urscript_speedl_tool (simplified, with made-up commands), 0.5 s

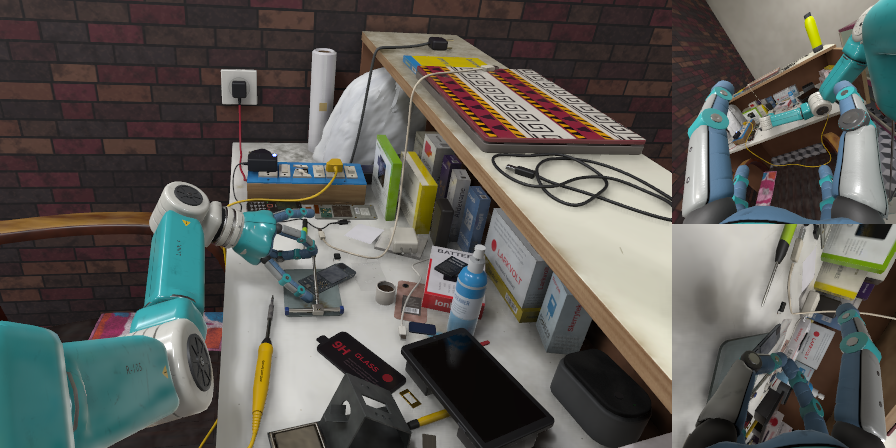R -12 480 722, 87 42 26, 49 -80 -36, 0, tips 0 -5 121, 75 0 122, 0 5 122, -81 0 119. L -567 200 389, 97 7 22, 23 -31 -92, 126, tips 0 73 123, 73 0 123, 0 -73 123, -73 0 123. Camera 528, 3 51 86, 100 -7 0

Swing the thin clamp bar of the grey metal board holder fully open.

right: speedl(in_tool([0.000, 0.009, 0.000, 0.06, 0.04, 0.06]), a=5)
right: rq_move(255)
right: set_thumb([0.000, -0.011, 0.013])
right: set_index([0.000, 0.000, 0.000])
right: set_middle([0.000, 0.013, 0.021])
right: set_ring([0.000, 0.000, 0.000])
left: speedl(in_tool([0.000, 0.000, 0.000, 0.00, 0.00, 0.00]), a=5)
left: rq_move(0)
left: set_thumb([0.000, 0.000, 0.000])
left: set_index([0.000, 0.000, 0.000])
left: set_middle([0.000, 0.000, 0.000])
left: set_ring([0.000, 0.000, 0.000])
